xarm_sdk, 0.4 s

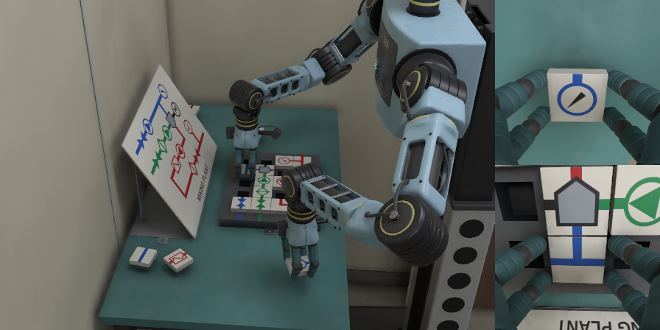R 421 -165 825, 0 -3 -100, 7 100 -3, 50, tips 18 -33 130, 19 33 131, -19 33 131, -19 -33 131. L 299 229 837, 0 0 -100, -22 97 0, 45, tips 19 31 131, 19 -31 131, -19 -31 131, -19 30 131. Base. Camera 384 1282 1808, 2 -83 -56, -100 -2 -1
right.set_servo_cartesian([421.4, -165.3, 825.0, -178.0, 0.3, 176.0])
right.set_gripper_position(379)
right.move_thumb(18.3, -33.2, 130.4)
right.move_index(18.6, 32.9, 130.9)
right.move_middle(-18.6, 32.8, 130.8)
right.move_ring(-18.6, -33.0, 130.9)
left.set_servo_cartesian([298.7, 229.1, 836.8, 179.9, 0.0, -167.1])
left.set_gripper_position(346)
left.move_thumb(18.6, 30.6, 130.8)
left.move_index(18.6, -31.1, 131.3)
left.move_middle(-18.6, -31.4, 131.2)
left.move_ring(-18.6, 30.5, 130.8)
base.move(0.0, 0.0, 0.0)

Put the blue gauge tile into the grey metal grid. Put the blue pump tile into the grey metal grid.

right.set_servo_cartesian([406.8, -191.0, 853.6, -178.1, 0.3, 176.0])
right.set_gripper_position(403)
right.move_thumb(18.2, -34.1, 130.5)
right.move_index(18.6, 34.2, 130.9)
right.move_middle(-18.6, 34.1, 130.8)
right.move_ring(-18.6, -34.2, 130.9)
left.set_servo_cartesian([312.3, 131.8, 872.7, 180.1, -0.1, -190.3])
left.set_gripper_position(211)
left.move_thumb(18.6, 14.5, 126.8)
left.move_index(18.6, -5.5, 123.9)
left.move_middle(-18.6, -5.8, 123.2)
left.move_ring(-18.6, 5.1, 123.8)
base.move(-0.1, -0.1, 0.0)
